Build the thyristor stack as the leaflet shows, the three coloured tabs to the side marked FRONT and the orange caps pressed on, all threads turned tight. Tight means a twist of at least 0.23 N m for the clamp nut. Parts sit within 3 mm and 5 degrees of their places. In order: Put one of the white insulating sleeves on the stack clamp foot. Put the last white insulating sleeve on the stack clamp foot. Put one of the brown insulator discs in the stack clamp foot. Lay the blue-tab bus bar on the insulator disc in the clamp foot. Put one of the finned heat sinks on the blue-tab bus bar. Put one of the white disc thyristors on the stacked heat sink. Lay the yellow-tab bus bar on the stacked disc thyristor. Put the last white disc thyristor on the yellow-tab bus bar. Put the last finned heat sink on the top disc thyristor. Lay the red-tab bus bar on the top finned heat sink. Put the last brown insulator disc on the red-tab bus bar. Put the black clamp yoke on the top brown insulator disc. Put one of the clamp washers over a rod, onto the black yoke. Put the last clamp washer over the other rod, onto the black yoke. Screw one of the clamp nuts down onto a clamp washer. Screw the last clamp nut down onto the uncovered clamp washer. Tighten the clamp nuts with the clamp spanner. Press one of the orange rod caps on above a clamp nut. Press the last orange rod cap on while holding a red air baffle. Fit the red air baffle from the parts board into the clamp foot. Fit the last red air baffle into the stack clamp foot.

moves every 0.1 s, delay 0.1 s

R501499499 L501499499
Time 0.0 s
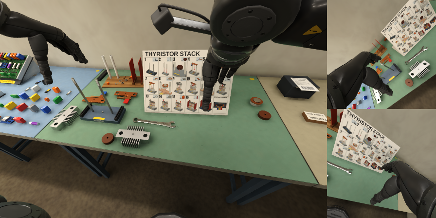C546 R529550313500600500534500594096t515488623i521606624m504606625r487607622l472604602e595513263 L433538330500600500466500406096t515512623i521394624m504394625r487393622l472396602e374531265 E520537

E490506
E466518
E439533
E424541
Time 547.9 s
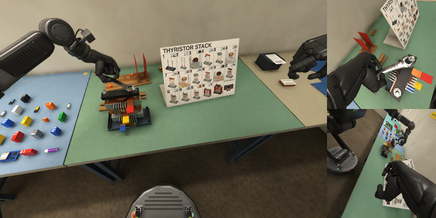C552 R603558322500600500400500500017t517525607i517569608m506544575r490540566l479539559e634527252 L450586353519592467456477413005t517467606i518440608m507455563r490457556l478458551e387552284 E500548

hold
hold
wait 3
L499499498500498500500
L498499496500496500500
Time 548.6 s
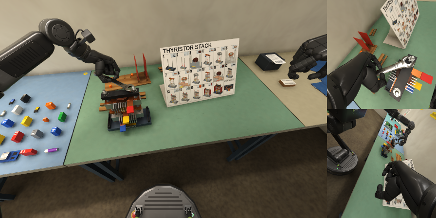C552 R603558322500600500400500500017t517525607i517569608m506544575r490540566l479539559e634527252 L450586353519592467456477413005t517467606i518440608m507455563r490457556l478458551e387552284 E500548

L498499495500495500500
L498499495500496500500t502498498i501505498
L500499496
L501500497
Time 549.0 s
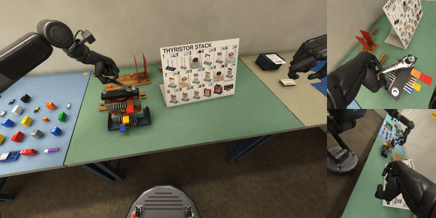C552 R603558322500600500400500500017t517525607i517569608m506544575r490540566l479539559e634527252 L450586351520592468461477411005t518467606i518440608m507455563r490457556l478458551e385552283 E500548

L502499498500499500500
L503499498
L503499498
L503499498
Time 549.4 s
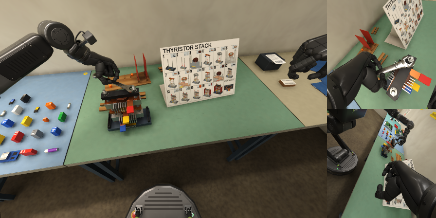C552 R603558322500600500400500500017t517525607i517569608m506544575r490540566l479539559e634527252 L451586351521592468462477410005t518468606i518440608m507455563r490457556l478458551e385552283 E500548

L503499498
hold
L502498499
hold
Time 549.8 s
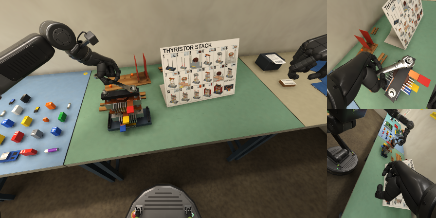C552 R603558322500600500400500500017t517525607i517569608m506544575r490540566l479539559e634527252 L452586351521592468462477410005t518468606i518440608m507455563r490457556l478458551e386552283 E500548

L500498499
hold
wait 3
L501499502500503499500
L502499504500507499500
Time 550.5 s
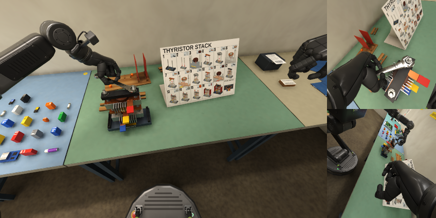C552 R603558322500600500400500500017t517525607i517569608m506544575r490540566l479539559e634527252 L452586351521592468462477410005t519468606i518440608m507455563r490457556l478458551e386552283 E500548

L504499507500511500500
L505498508500512500500
L507498509501513500500
L507498509501513500500t500497497
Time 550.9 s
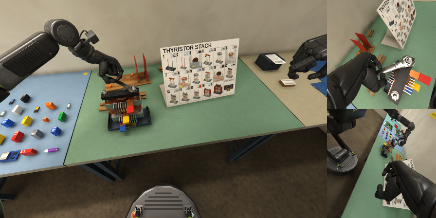C552 R603558322500600500400500500017t517525607i517569608m506544575r490540566l479539559e634527252 L453586353516592465450477417005t519468606i518440608m507455563r490457556l478458551e391553288 E500548

L505498506501509500500
L503498502500504500500
hold
hold
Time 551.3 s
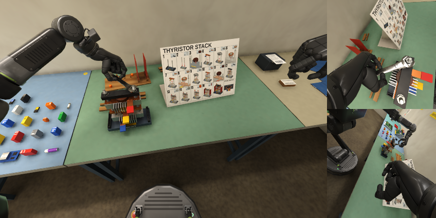C552 R603558322500600500400500500017t517525607i517569608m506544575r490540566l479539559e634527252 L455586355512592464441477422005t519468606i518440608m507455563r490457556l478458551e393553290 E500548

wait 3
L503498502500505500500
L505498505500509500500
L508498507500513500500
L509498507500513500500
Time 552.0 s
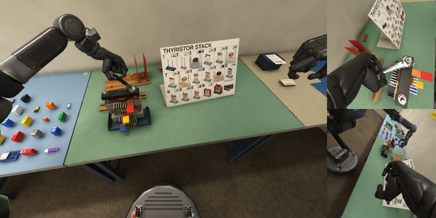C552 R603558322500600500400500500017t517525607i517569608m506544575r490540566l479539559e634527252 L456586356511592463437477425005t519468606i518440608m507455563r490457556l478458551e396553292 E500548

L507498505501509500500
hold
hold
hold
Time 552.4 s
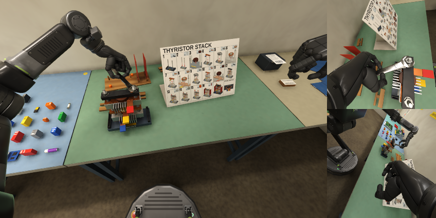C552 R603558322500600500400500500017t517525607i517569608m506544575r490540566l479539559e634527252 L458586358506592462429477433005t518468606i518440608m507455563r490457556l478458551e400553295 E500548

hold
hold
hold
L503498501500504499500
L506498503500508499500
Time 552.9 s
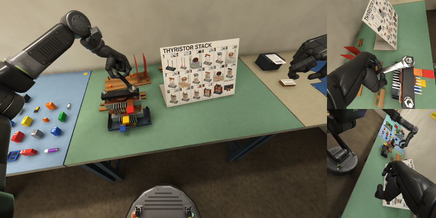C552 R603558322500600500400500500017t517525607i517569608m506544575r490540566l479539559e634527252 L458586358506592462428478434005t519468606i518440608m507455563r490457556l478458551e400553296 E500548

L509498505500511500500
L509499505500510500500t499497497
L507498503500507500500
hold
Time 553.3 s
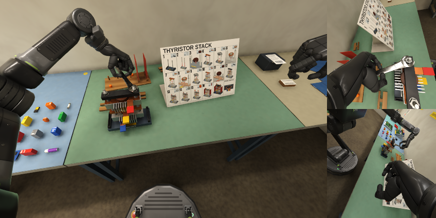C552 R603558322500600500400500500017t517525607i517569608m506544575r490540566l479539559e634527252 L460586360501592462420478444005t518468607i518440608m507455563r490457556l478458551e406553299 E500548

hold
hold
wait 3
L503499501500503500500
L506499502500507500500
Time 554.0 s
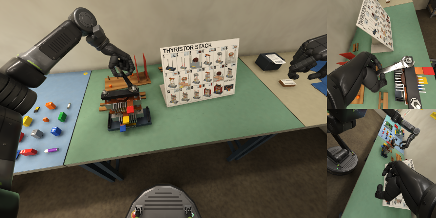C552 R603558322500600500400500500017t517525607i517569608m506544575r490540566l479539559e634527252 L461586360501592462420478445005t518468607i518440608m507455563r490457556l478458551e407552300 E500548

L508498503500509500500
L509498503500509500500
L507498502500506500500
hold
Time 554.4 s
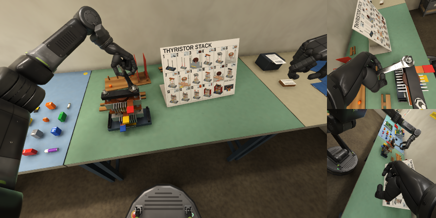C552 R603558322500600500400500500017t517525607i517569608m506544575r490540566l479539559e634527252 L463586362496592462414477454006t518468607i518441608m507455563r490457556l478458551e412552302 E500548

hold
hold
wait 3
L504498500501503500500
L506498501501506500500
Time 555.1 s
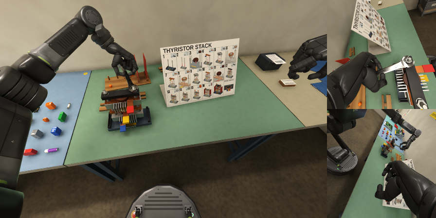C552 R603558322500600500400500500017t517525607i517569608m506544575r490540566l479539559e634527252 L463586362496592462414477454006t518468607i518441608m507455563r490457556l478458551e412552302 E500548

L508497502500508500500
L508497502500508500500
L507498501500506500500
hold
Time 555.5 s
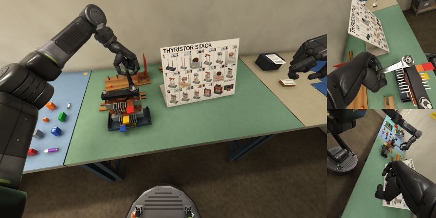C552 R603558322500600500400500500017t517525607i517569608m506544575r490540566l479539559e634527252 L465586363493592462410478462006t518468607i518441609m507455563r490457556l478458551e416551304 E500548

hold
hold
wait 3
L500498499500497500500
L498498498500495500500
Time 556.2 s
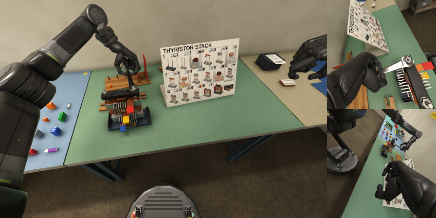C552 R603558322500600500400500500017t517525607i517569608m506544575r490540566l479539559e634527252 L465586363492592462410477464006t518468607i518441608m507455563r490457556l478458551e417551305 E500548

L496498497500493500500e489498495
L496498498500494500500
L496498499
L497499500
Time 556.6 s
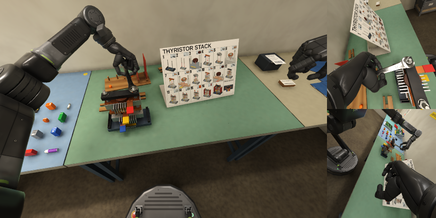C552 R603559322500600500400500500017t517525607i517569608m506544575r490540566l479539559e634527252 L464586362495592462413477457005t518468606i518440609m507455563r490457556l478458551e414551303 E500548

L496499502
L496498503
L495498504
L494498505
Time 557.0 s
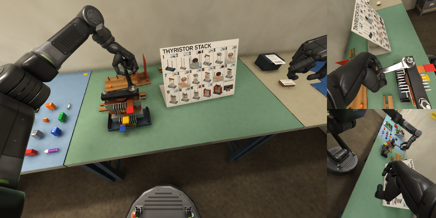C552 R603559322500600500400500500017t517525607i517569608m506544575r490540566l479539559e634527252 L462586364495592462413477456005t518468606i518440609m507455563r490457556l478458551e414551303 E500548

L493497506
L493497506
L494496506
L494495505
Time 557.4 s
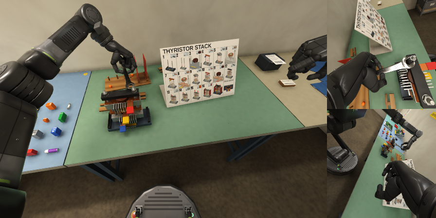C552 R603559322500600500400500500017t517525607i517569608m506544575r490540566l479539559e634527252 L461586366495592462413477456005t518467606i518440608m507455563r490457556l478458551e416550304 E500548

L496495503
hold
hold
hold
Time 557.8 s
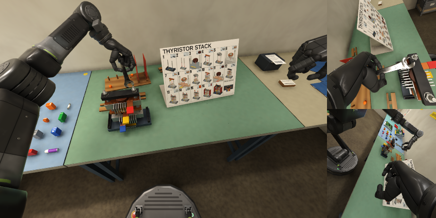C552 R603559322500600500400500500017t517525607i517569608m506544575r490540566l479539559e634527252 L459585367495592462413477456005t518467606i518440608m507455563r490457556l478458551e418549305 E500548

hold
hold
hold
L490496502501497499500
L480494505502494498500
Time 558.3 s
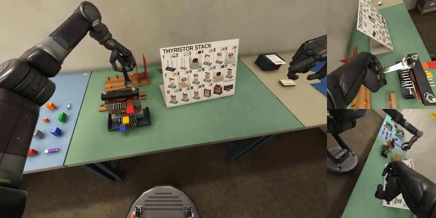C552 R603559322500600500400500500017t517525607i517569608m506544575r490540566l479539559e634527252 L459585367496592462413478456005t518467606i518440608m507455563r490457556l478458551e417549305 E500548

L467493504502490498500
L460494499501488499500
L455496494501486499500
L453497490500486499500
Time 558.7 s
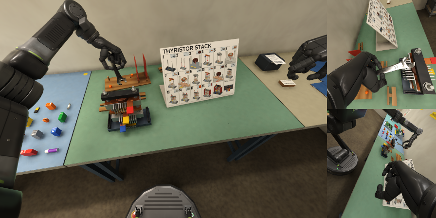C552 R603559322500600500400500500017t517525607i517569608m506544575r490540566l479539559e634527252 L448583369502593463419480445005t518467606i518440608m507455563r490457556l478458551e411549302 E500548

L453498488500486500500e463502476
L455499487500487500500e466500476
L461500485500488500500
L467501481500489500500
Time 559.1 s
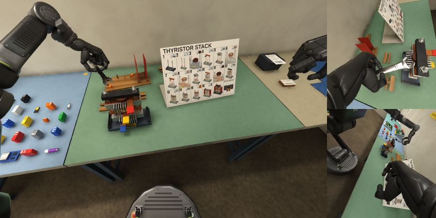C552 R603558322500600500400500500017t517525607i517569608m506544575r490540566l479539559e634527252 L429583364509593465432480430005t518467606i518440608m507455563r490457556l478458551e394550291 E500548

L476502478500491500500
L483503477500493500500
L492503480
L499503485499498500500
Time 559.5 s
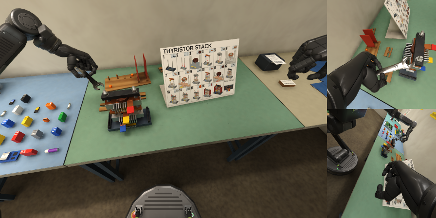C552 R603558322500600500400500500017t517525607i517569608m506544575r490540566l479539559e634527252 L422585356513593466439480423005t518467606i518440608m507455563r490457556l478458551e385552282 E500548

L505501490
L507501494500499500500
L506500496
hold
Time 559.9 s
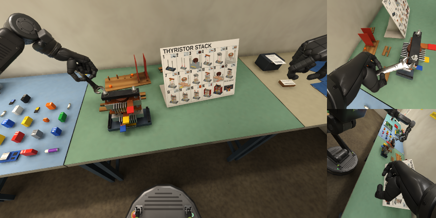C552 R603559323500600500400500500017t517525607i517569608m506544575r490540566l479539559e634527252 L424585354513593466440480423005t518467606i518440608m507455563r490457556l478458551e383553280 E500548

hold
hold
hold
hold
hold
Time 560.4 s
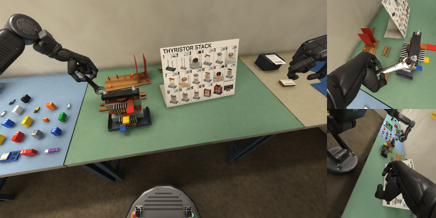C552 R603559322500600500400500500017t517525607i517569608m506544575r490540566l479539559e634527252 L424586353513593466440480423005t518467606i518440608m507455563r490457556l478458551e383553279 E500548

hold
L499499498500498500500
L499500497500497500500
L499501496500496500500
L500500496500496500500
L500499496
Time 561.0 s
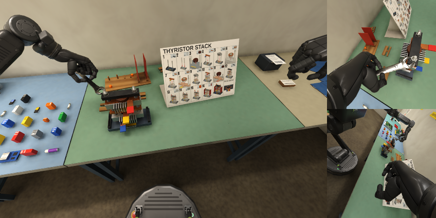C552 R603559322500600500400500500017t517525607i517569608m506544575r490540566l479539559e634527252 L424586353514593466443480420005t518467606i518440608m507455563r490457556l478458551e382553278 E500548

L501499497
hold
L502499498
hold
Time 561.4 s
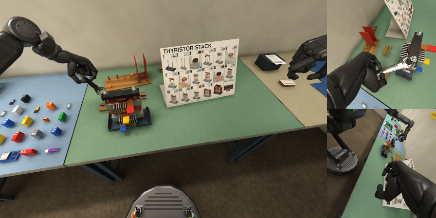C552 R603559323500600500400500500017t517525607i517569608m506544575r490540566l479539559e634527252 L425586352515593467444480420005t518467606i518440608m507455563r490457556l478458551e381553277 E500548

L501498497500499499500
hold
L501499497500499500500
L501499498
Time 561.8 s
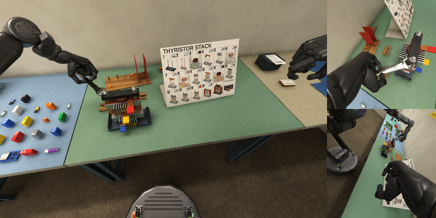C552 R603559322500600500400500500017t517525607i517569608m506544575r490540566l479539559e634527252 L425586352516593467445480419005t517467606i518440608m507455563r490457556l478458551e381553277 E500548

hold
hold
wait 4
L499498497501498500500
L498498496501496500500
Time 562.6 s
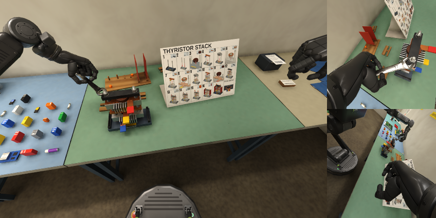C552 R603558322500600500400500500017t517525607i517569608m506544575r490540566l479539559e634527252 L425586351515593467445480419005t517467606i518440609m507455563r490457556l478458551e381553277 E500548

L498499494500495500500
L498499495500495500500
L498499496
L499499498
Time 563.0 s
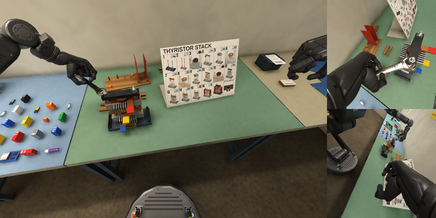C552 R603558322500600500400500500017t517525607i517569608m506544575r490540566l479539559e634527252 L425586350517593468450480416005t517467606i518440608m507455563r490457556l478458551e379554274 E500548

hold
hold
hold
hold
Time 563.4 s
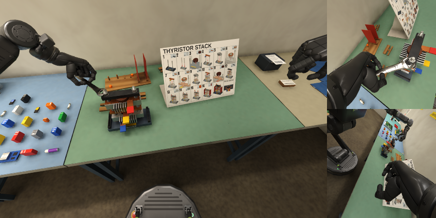C552 R603559323500600500400500500017t517525607i517569608m506544575r490540566l479539559e634527252 L425586350517593468451480415005t517467606i518440608m507455563r490457556l478458551e379554274 E500548

hold
hold
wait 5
L501498498
L502499497500499500500
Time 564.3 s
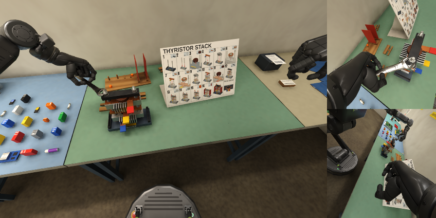C552 R603559323500600500400500500017t517525607i517569608m506544575r490540566l479539559e634527252 L425586350517593468451480415005t517467606i518440608m507455563r490457556l478458551e379554274 E500548

L502499497
L503499497
L503499497
L504499497
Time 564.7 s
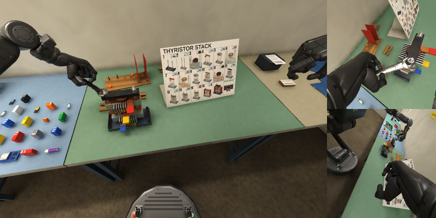C552 R603559323500600500400500500017t517525607i517569608m506544575r490540566l479539559e634527252 L426587349518593468452480415005t517467606i518440609m507455563r490457556l478458551e378554273 E500548

L504499497
L504498498
L504498500500504499500
L505498503500507499500
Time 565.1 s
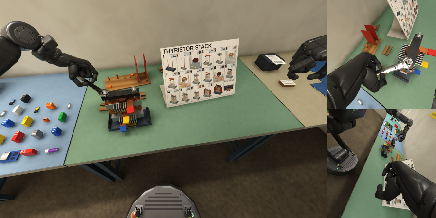C552 R603559322500600500400500500017t517525607i517569608m506544575r490540566l479539559e634527252 L427587349518593468451480415005t517467606i518440609m507455563r490457556l478458551e378554273 E500548

L506499507500511500500
L508498509500514500500e513498517
L510498510501516500500e516496522
L510498509501516500500
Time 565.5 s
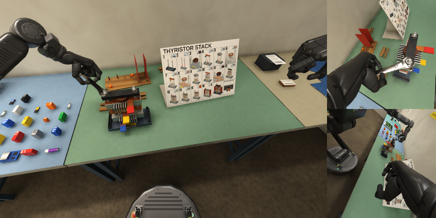C552 R603558322500600500400500500017t517525607i517569608m506544575r490540566l479539559e634527252 L429587351513593465439480423005t518467606i518440609m507455563r490457556l478458551e382554278 E500548

L508498506500511500500
hold
hold
hold
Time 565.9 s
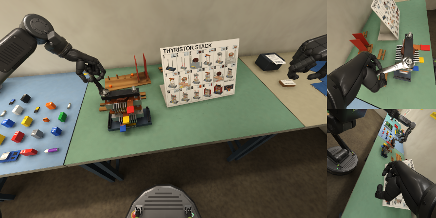C552 R603558322500600500400500500017t517525607i517569608m506544575r490540566l479539559e634527252 L431587353509593464430480432005t518467606i518440609m507455563r490457556l478458551e386553283 E500548

L501498499501500500500
hold
hold
L504498502500505500500
L508498505500511500500
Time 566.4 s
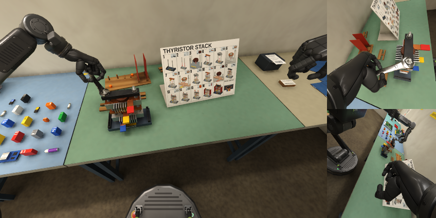C552 R603558322500600500400500500017t517525607i517569608m506544575r490540566l479539559e634527252 L432587353508593464429480433005t518467606i518440609m507455563r490457556l478458551e387553284 E500548

L512497508500515500500
L514497508500516500500
L510497505500511500500
hold
